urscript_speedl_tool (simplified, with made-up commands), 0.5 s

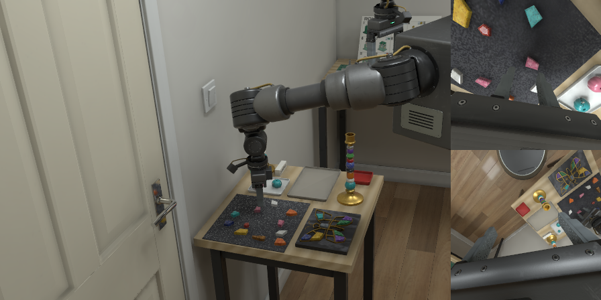R 433 505 1649, 0 100 0, -78 0 -63, 110. L 28 940 1610, 0 100 0, 0 0 100, 38. Camera 989, -4 42 91, 100 9 0

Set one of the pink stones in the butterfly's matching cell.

right: speedl(in_tool([0.000, 0.000, 0.000, 0.00, 0.00, 0.00]), a=5)
right: rq_move(0)
left: speedl(in_tool([0.017, 0.018, 0.007, 0.01, -0.01, -0.13]), a=5)
left: rq_move(166)
